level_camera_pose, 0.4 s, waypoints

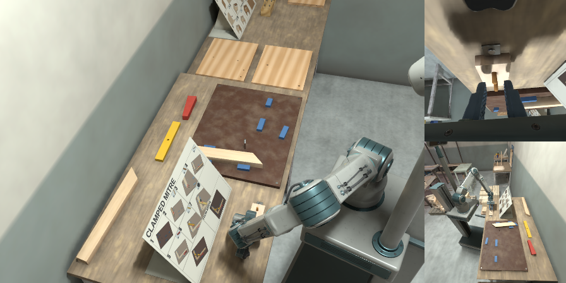R 79 1294 805, 21 70 68, -96 0 30, 24. Base. Camera 1346, -4 74 68, 100 5 0
R520823451521570568404500530024 B500500500

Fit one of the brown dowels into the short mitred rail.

R521827454
